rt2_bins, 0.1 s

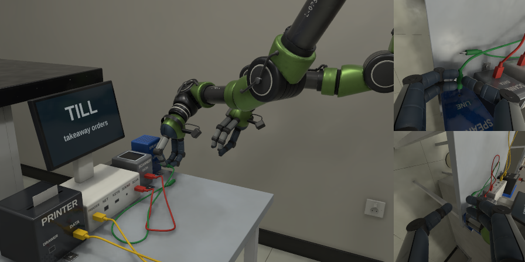R 504 218 72, -12 72 -68, -36 61 71, 25, tips 0 -22 145, 12 20 147, -12 20 147. L 550 375 30, -14 32 -94, -41 84 35, 5, tips 0 12 129, 12 -10 130, -12 -10 130. Base. Camera -315 825 461, 80 -51 -31, -54 -84 0

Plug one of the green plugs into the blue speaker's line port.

0 128 128 128 128 128 128 204 128 128 128 128 128 128 128 128 128 129 128 128 128 128 128 255 128 128 128 128 128 128 128 128 128 128 128 128
